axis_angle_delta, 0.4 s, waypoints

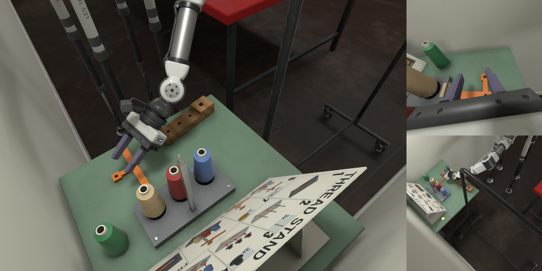R 730 -431 859, -3 -86 -50, -100 2 2, 50. Base. Camera 1135 -504 1379, -46 41 -79, 72 69 -7

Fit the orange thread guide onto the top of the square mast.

position: -2.2 -0.6 -3.4; rotation: -0.13 -0.10 -0.99 9.7
base: 0.0 0.0 0.0
